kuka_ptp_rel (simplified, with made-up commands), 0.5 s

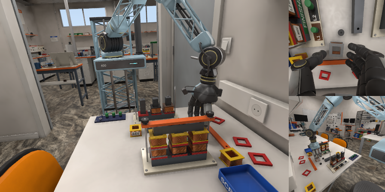R joints -32 54 7 88 -14 42 -126, 653 418 81, -1 -10 -100, -99 11 0, 63, tips 0 -45 175, 30 42 178, 0 41 178, -30 41 178. Torso joints 536. Camera 1231 133 430, -94 7 -34, 9 99 -6

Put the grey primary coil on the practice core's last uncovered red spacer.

PTP_REL {A1 -0.07, A2 3.30, A3 -0.22, A4 -0.79, A5 -0.83, A6 -2.48, A7 0.68}
GRIP(66.1)
